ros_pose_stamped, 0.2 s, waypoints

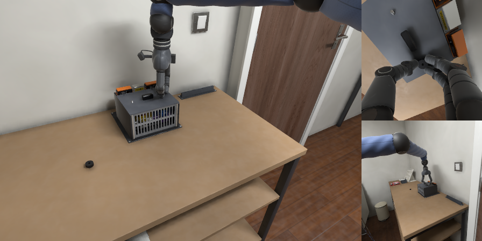R 948 -112 944, 5 -2 -100, 83 -55 5, 14, tips 0 -19 175, 15 17 177, -15 17 178. Base. Camera 187 274 1388, 70 -44 -56, -51 -86 4
pose: {position: {x: 0.9475, y: -0.1123, z: 0.9442}, orientation: {x: 0.880, y: 0.474, z: 0.016, w: 0.022}}
gripper: {position: 0.0136}
thumb: {thumb_x: 0.0000, thumb_y: -0.0191, thumb_z: 0.1754}
index: {index_x: 0.0152, index_y: 0.0168, index_z: 0.1770}
middle: {middle_x: -0.0152, middle_y: 0.0171, middle_z: 0.1778}
base: {forward: 0.0000, left: 0.0000, turn_left: 0.000}

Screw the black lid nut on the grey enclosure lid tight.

pose: {position: {x: 0.9478, y: -0.1139, z: 0.9494}, orientation: {x: 0.865, y: 0.501, z: 0.017, w: 0.020}}
gripper: {position: 0.0132}
thumb: {thumb_x: 0.0000, thumb_y: -0.0201, thumb_z: 0.1754}
index: {index_x: 0.0152, index_y: 0.0178, index_z: 0.1770}
middle: {middle_x: -0.0152, middle_y: 0.0181, middle_z: 0.1778}
